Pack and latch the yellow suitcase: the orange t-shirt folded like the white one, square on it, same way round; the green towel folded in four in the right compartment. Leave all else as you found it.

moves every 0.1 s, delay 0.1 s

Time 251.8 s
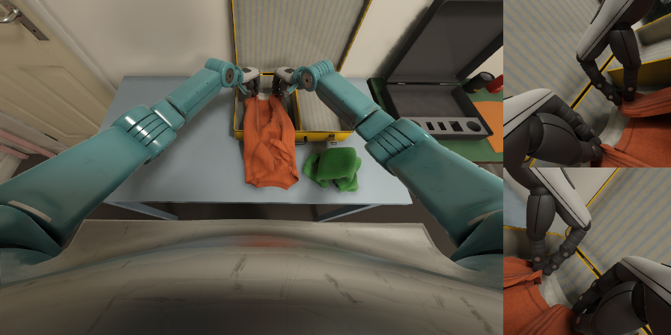C566 R526625390484597517463478590000t515537625i522552626m504552626e577577296 L505625390519597514449522417000t515459625i521448626m505450626e446574302 E501566

R502500504502500501500 L499501505503500499500
R504501506503501500500 L499501506503500499500
R504501507503501500500 L499501507504500498500
R503501508504501501500 L500501508505499497500
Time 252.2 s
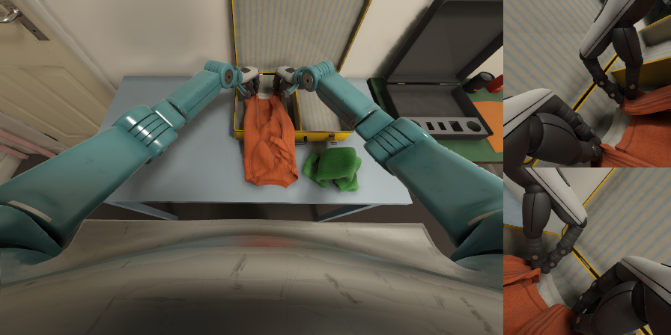C566 R527625392483596520464475590000t515537625i522552626m504552626e576577296 L505625392521596518449526418000t515459626i521448626m505450626e447574302 E501566

R504502508504502501500 L500502508505499497500
R504503508504502501500 L500502508505500498500
R504504508505501501500 L499503509505500498500
R503504507505501501500 L499505508505500498500
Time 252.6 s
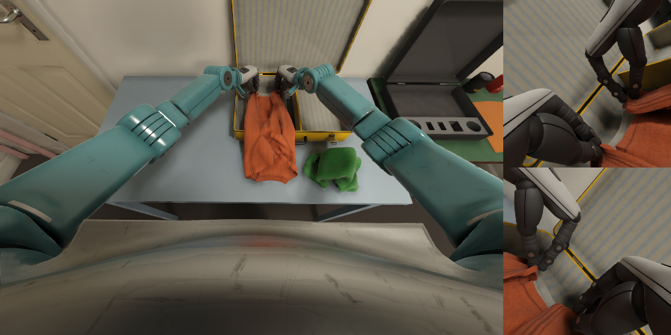C566 R529626396482595527467468589000t515537625i522552626m504552626e575577297 L505626396525593526451535420000t515459626i521448626m505450626e450573302 E501566

R502505506504501501500 L499505507504499499500
R502505505503501500500 L499504506504499499500
R502505503503501500500 L499503505e516486504
R502503502 L500504502502500500500e517484504
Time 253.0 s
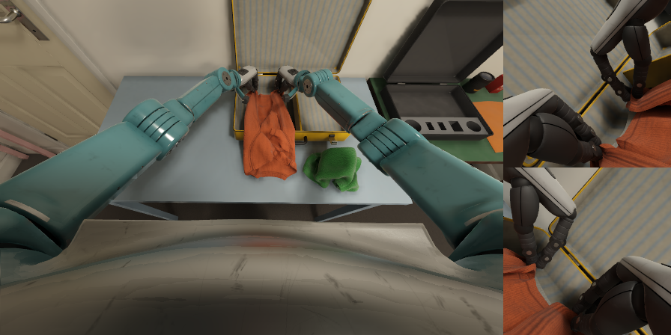C566 R530627398482593531468464588000t515537625i522552626m504552626e574578297 L504628399527591530452540422000t515459626i521448626m505450626e454571303 E501566

R501502501 Le512489502
hold
hold
hold
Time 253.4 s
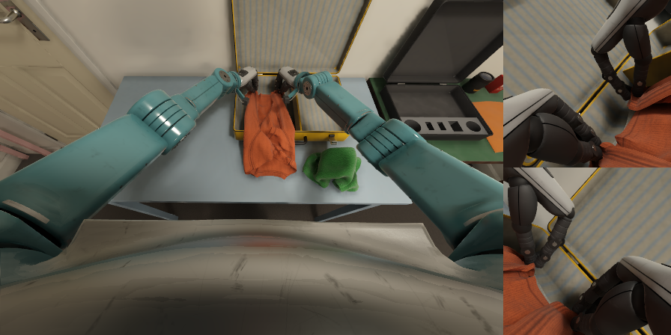C566 R530628398482593533468463587000t515538625i522552626m504552626e573578297 L504628399526591532452541422000t515459626i521448626m505450626e459566304 E501566

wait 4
Ri498491497 Lt501487496
Rt501508497i499496498m500500498 Lt501493497i500504498m500499499
R500500500t500498499i500506500m500507499 Lt501504498i501493500m499491499
Rt500492499i500512499m500511499 Lt500511499i500487501m500489499
Rt500491500i500512500m500511500 Lt500513499i500488500m500487500
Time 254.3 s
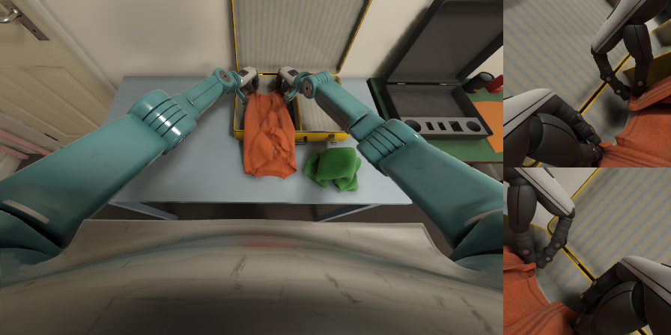C566 R530628398482593533468463587004t515537624i521555626m504557625e573578296 L504628399526591532452541422000t515460624i521444626m504445625e459566304 E501566

Rt500491500i500507500m500506500 Lt500509500i500493499
Rt500493500 Li500499499m500496500
Lt500503501
hold
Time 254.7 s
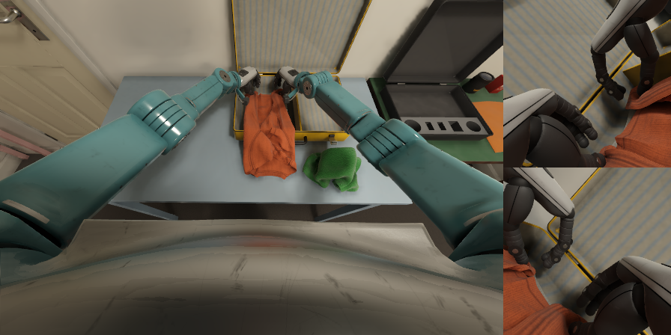C566 R530628398482593533468463587020t515529624i521565626m504564625e573578296 L504628399526591532452541422019t515469624i521435625m504435625e459566304 E501566

L500500500e497503500
R500500500 Le496504500
Rt501497501 Lt500503500
L500500500
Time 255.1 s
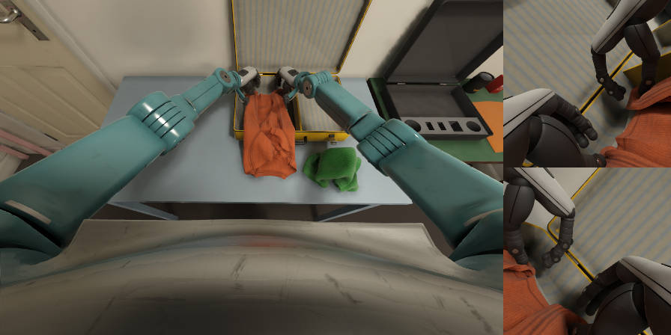C566 R530628398482593533468463587021t515528624i521564626m504564625e573578296 L505628399526591532452541422019t515470624i521436625m504435625e458567304 E501566

R500500500 Le496503500
Rt500498501
Rt500499501
R500500500 L500500500
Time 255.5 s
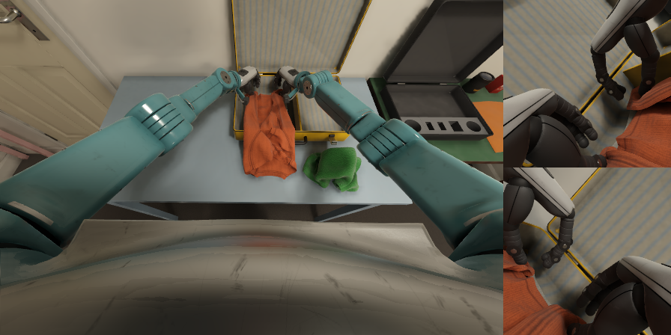C566 R530628398482593533468463587022t515528625i521564626m504564625e573578297 L504628399526591532452541422021t515471624i521436625m504435625e457568304 E501566

hold
Rt500499501 Lt499501501
Ri500501500 Lt499503501i500498500m500499501
R500497500t500496500i500503500m500503500 L498494502t499505501i500497500m500497501e490504500
R500492499 L498489501e477508501
R501483496 L498484496499500500500t500503500e464509501
R503475493499500499500t500500499 L498478491498501500500t500499499e460507501
